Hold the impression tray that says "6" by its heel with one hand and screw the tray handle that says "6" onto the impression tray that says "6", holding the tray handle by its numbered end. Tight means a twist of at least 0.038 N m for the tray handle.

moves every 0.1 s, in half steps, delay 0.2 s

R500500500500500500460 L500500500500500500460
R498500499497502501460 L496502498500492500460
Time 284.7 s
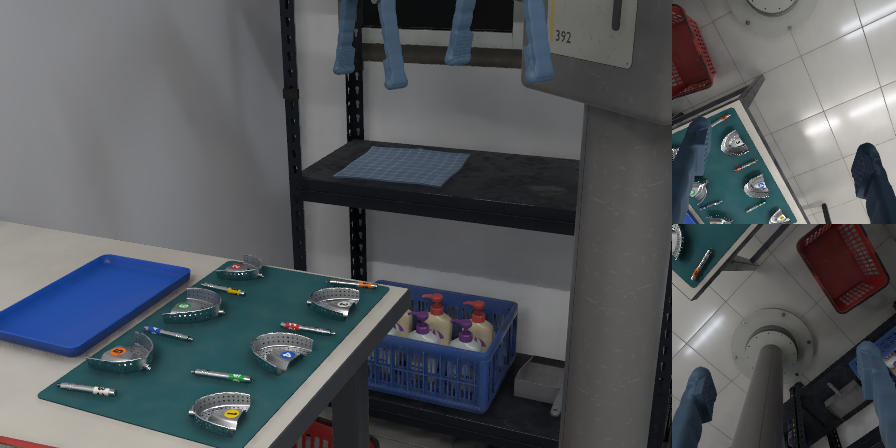C521 R509558549500600500450500587124e488502629 L543545488500600500550500414124e595498426

R498502499496504500460 L489508494501478503460
R494506495488508501500 L467522485503454504500
R486510488479510500460 L440538473503432506460
R474518480470516500460 L417556461503418506460
R462524473464520499460 L399568451503412506460
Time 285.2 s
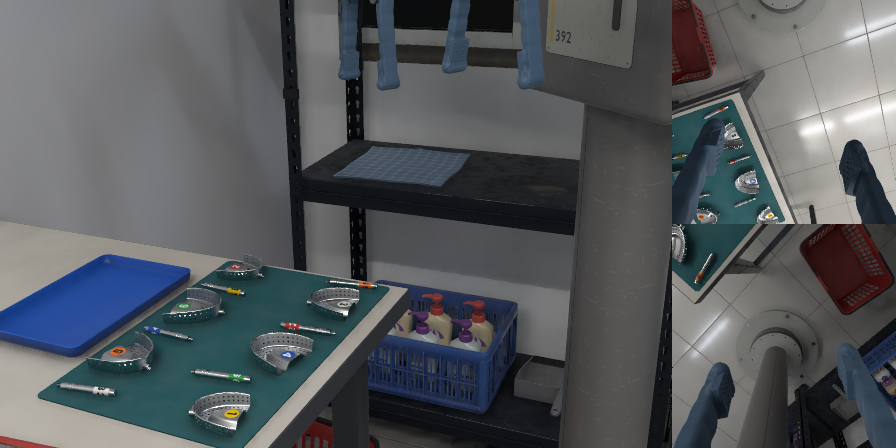C521 R508558549500600498451502587092e488503631 L541546487499600501559501419103e595499426

R454530467460522499461 L392576448505412507460
R449534464458522498500 L387578445505414507464
R445534462456522497500 L385580444505416507500
R445536462457522496500 L382582445507418508500
R444536461456522493500 L380582444508418506500e453570516
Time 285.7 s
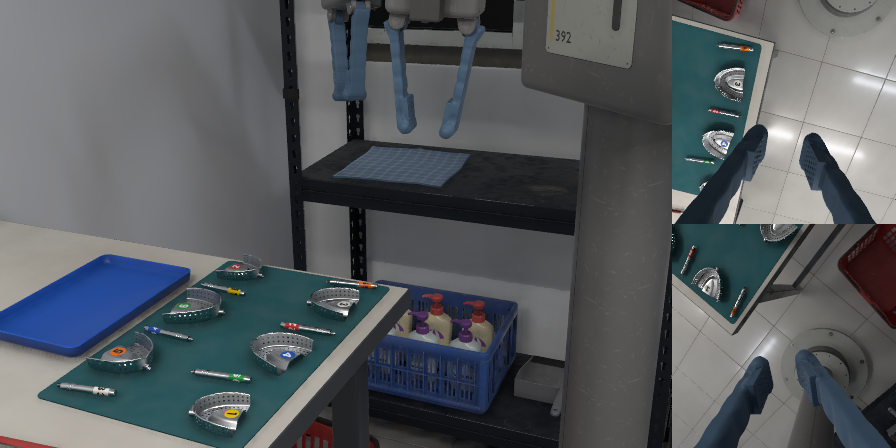C521 R500564543498596472464525590022e488514641 L520560478494600502595506470030e590509426

R444536461456522493500 L381584442508418506500
R444536461457522491500 L381584442508418506500
R444536461457520491500 L381584442510420507500
R444536461455520490500 L382586445510420507500
R443536463456520488500 L382586445511420506500
